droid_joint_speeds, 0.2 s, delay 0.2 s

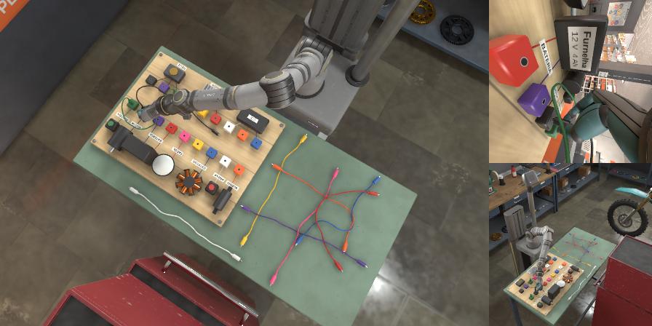R joints -3 55 -55 94 -35 -8 23, 477 -425 49, -19 -72 -67, 95 -30 5, 2, tips 13 28 104, 13 48 106, 6 38 53. Torso joints 531. Base. Camera 685 124 1159, -20 -12 -97, -53 85 0

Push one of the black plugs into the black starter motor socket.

[0.07, 0.01, -0.02, 0.05, -0.08, -0.30, -0.07, 1.00, 0.004, 0.016, -0.007, 0.005, -0.016, -0.007, 0.000, 0.000, 0.000, 0.004, 0.000, 0.000, 0.00]
